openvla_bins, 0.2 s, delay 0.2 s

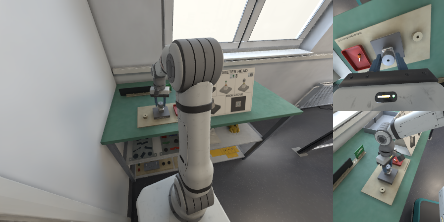R -39 -43 727, 1 73 68, -100 -1 2, 41. Camera 560, 0 -73 -68

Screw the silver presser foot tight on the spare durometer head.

128 127 128 128 65 71 94
